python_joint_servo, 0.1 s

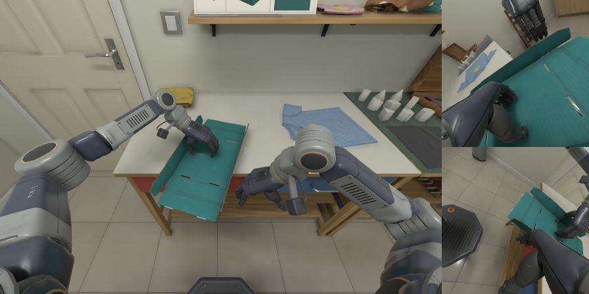R joints 47 64 -71 122 78 -97 -5, 334 -115 855, -8 -25 -96, 29 92 -26, 96, tips 15 -12 123, 21 106 124, 4 107 125, -13 107 122, -28 104 102. L joints 25 80 -83 56 113 -76 -71, 563 70 817, 1 -1 -100, 13 99 -1, 59, tips 15 -10 124, 21 -84 126, 4 -84 126, -12 -84 122, -28 -87 109. Torso joints 452. Base. Head 0 46. Camera 112 -1 1315, 70 0 -72, 0 -100 0
right.servo_j([0.824, 1.115, -1.235, 2.137, 1.357, -1.700, -0.087])
right.gripper.move(0.096)
right.move_thumb(0.015, -0.012, 0.123)
right.move_index(0.021, 0.106, 0.124)
right.move_middle(0.004, 0.107, 0.125)
right.move_ring(-0.013, 0.107, 0.122)
right.move_little(-0.028, 0.104, 0.102)
left.servo_j([0.432, 1.400, -1.450, 0.976, 1.969, -1.320, -1.246])
left.gripper.move(0.059)
left.move_thumb(0.015, -0.010, 0.124)
left.move_index(0.021, -0.084, 0.126)
left.move_middle(0.004, -0.084, 0.126)
left.move_ring(-0.012, -0.084, 0.122)
left.move_little(-0.028, -0.087, 0.109)
torso.move(0.452)
base.move(0.000, 0.000, 0.000)
head.move(-0.001, 0.799)

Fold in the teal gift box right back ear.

right.servo_j([0.807, 1.127, -1.238, 2.183, 1.368, -1.720, -0.020])
right.move_index(0.021, 0.105, 0.125)
right.move_middle(0.004, 0.106, 0.125)
right.move_ring(-0.013, 0.108, 0.121)
left.servo_j([0.428, 1.387, -1.461, 0.964, 1.960, -1.318, -1.255])
left.gripper.move(0.058)
left.move_thumb(0.016, -0.012, 0.125)
left.move_middle(0.004, -0.083, 0.126)
left.move_little(-0.028, -0.086, 0.109)
head.move(-0.001, 0.797)
